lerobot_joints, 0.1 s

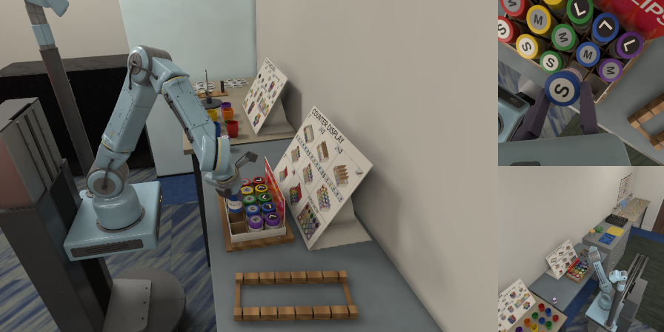R joints 1 27 -50 110 30 77 36, 464 -225 136, 30 29 -91, 71 -70 1, 42. Torso joints 410. Base. Camera 388 -971 694, 12 84 -52, 98 -17 -4
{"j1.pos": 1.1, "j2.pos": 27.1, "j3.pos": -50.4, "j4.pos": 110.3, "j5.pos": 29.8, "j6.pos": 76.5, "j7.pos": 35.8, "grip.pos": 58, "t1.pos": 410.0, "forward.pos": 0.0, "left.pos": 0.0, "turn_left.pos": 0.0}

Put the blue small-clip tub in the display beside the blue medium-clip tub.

{"j1.pos": 1.8, "j2.pos": 28.5, "j3.pos": -49.5, "j4.pos": 111.5, "j5.pos": 32.1, "j6.pos": 74.9, "j7.pos": 34.2, "grip.pos": 45, "t1.pos": 409.9, "forward.pos": 0.0, "left.pos": 0.0, "turn_left.pos": 0.0}
